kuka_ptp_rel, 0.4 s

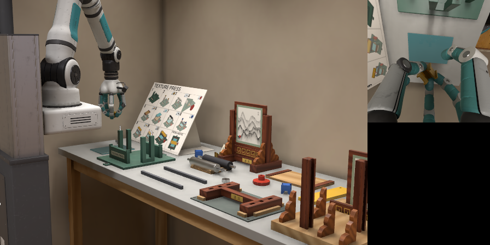R joints -40 15 124 1 39 -96, 391 281 159, 2 3 -100, -70 72 1, 18, tips 0 -20 147, 47 -15 146, 8 13 145, -8 13 145, -47 -14 146. Torso joints 693. Base. Camera -562 -1677 494, 55 82 -17, 83 -56 0

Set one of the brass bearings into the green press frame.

PTP_REL {A1 12.04, A2 -11.38, A3 9.13, A4 1.74, A5 1.19, A6 0.52}
GRIP(3.1)
